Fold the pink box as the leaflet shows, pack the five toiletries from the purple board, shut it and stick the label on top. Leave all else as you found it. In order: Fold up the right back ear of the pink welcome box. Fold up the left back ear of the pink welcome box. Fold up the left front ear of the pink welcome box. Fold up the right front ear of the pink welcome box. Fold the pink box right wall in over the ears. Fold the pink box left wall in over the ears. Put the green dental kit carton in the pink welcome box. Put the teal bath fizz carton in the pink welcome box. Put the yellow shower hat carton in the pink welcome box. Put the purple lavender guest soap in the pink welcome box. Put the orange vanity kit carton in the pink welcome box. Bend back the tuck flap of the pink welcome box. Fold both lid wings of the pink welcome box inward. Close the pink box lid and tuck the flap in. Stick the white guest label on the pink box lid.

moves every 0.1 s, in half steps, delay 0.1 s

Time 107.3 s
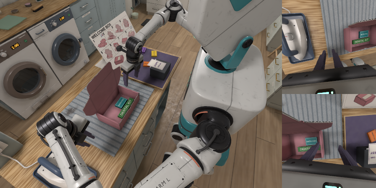C552 R485669407488599509565501576083e543589455 L441664309509598519543479588026e486604241

R547498595501526498500
R544498597501526498500
R541498600501526498500
R541498600501526498500
R539496599501526498500
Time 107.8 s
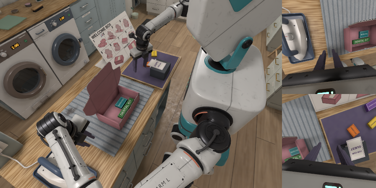C552 R497668433491599511582501557068e564590469 L441664309509598519543479588026e486604241

R538496599500526500500e570508523
R539496601502528501500e566508517
R539496601502528499500e561510514
R539496599501526498500e553512510
R538496599501526498500e552510507
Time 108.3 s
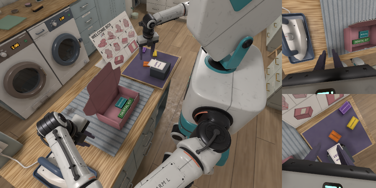C552 R509667463495599513595501532068e586594475 L441664309509598519543479588026e486604241

R539496599502526499500
R539496599502526501500
R538498599500526500500
R538504597501526498500
R533526587502522499500
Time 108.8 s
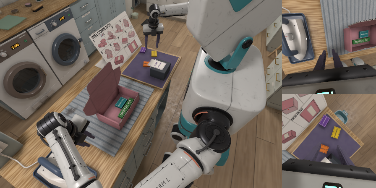C552 R519666488498599513599501511068e595597476 L441664309509598519543479588026e486604241

R527552571502516501500
R517564542502508501500
R508562517
R501538502
hold
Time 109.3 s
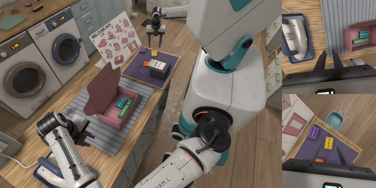C552 R525680503500599513600500498068e597601476 L441664309509598519543479588026e486604241

hold
hold
R500528500e494500500
R498554499e487502500
R498554499
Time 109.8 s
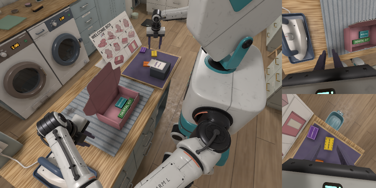C552 R525685503500599514600500498068e595602476 L441664309509598519543479588026e486604241

R501542498
R501532498
R500526500
R500516500
hold
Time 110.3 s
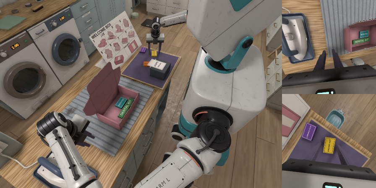C552 R525694503500599514600500498068e594603477 L441664309509598519543479588026e486604241

hold
R500498500500500500464
hold
R500500500
hold
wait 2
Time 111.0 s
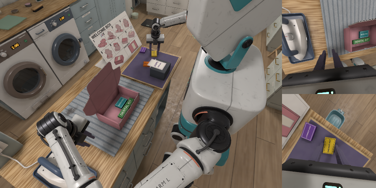C552 R525695503500599514600500498044e594603477 L441664309509598519543479588026e486604241

hold
hold
R500462500
R500422500
R498398499
R498398493
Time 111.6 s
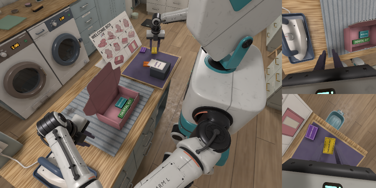C552 R525684503500599514600501498043e596602477 L441664309509598519543479588026e486604241

R488412469501496498500
R477434443501490498500
R468464419500484500500e480478498
R463492406498480499500
R462504401498478499500
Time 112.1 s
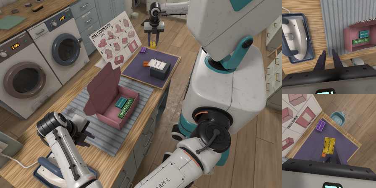C552 R519666489499599515600500507043e596597476 L441665309509598519543479588026e486604241

R461506401498478499500
R461504401498478499500
R461504399498478499500
R461504399499478502500e445486490
R461504401499478502500e443484487
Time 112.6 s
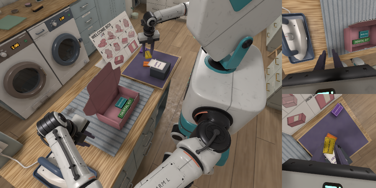C552 R509667462497599514596499528043e584594475 L441664309509598519543479588026e486604241

R461504401498478499500e433480480
R461504401498478499500
R460502403498478501500
R462504401498478501500
R461504401500478500500
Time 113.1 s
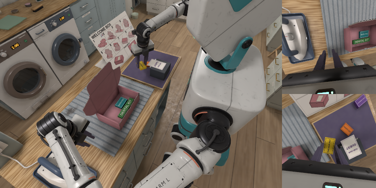C552 R497668432493599512587500549043e562589467 L441664309509598519543479588026e486604241

R456504401500478500500
R451504404499478502500e425494449
R451502406498476501500e429494444
R448502409498476501500
R443504410499478502500
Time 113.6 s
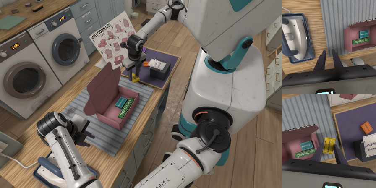C552 R484669406491599510575500567043e541588452 L441664309509598519543479588026e486604241

R441504412499478502500
R438502413499478502500
R438502415499478502500
R436502414499478502500
R436502414499478502500
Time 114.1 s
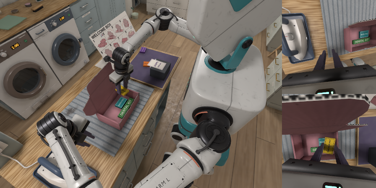C552 R469670384490599508561500579043e527591436 L441664309509598519543479588026e486604241

R438504415499478502500
R439510417499478502500
R443524425499480502500
R460556453
R480586482501496504500
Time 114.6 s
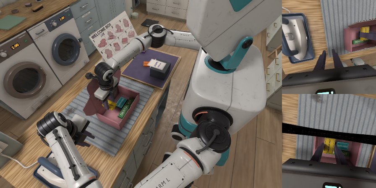C552 R453677361489599506545499589043e517601406 L441665309509598519543479588026e486604241

R494586498
R499570502
R499550502
R499536502
R499518502
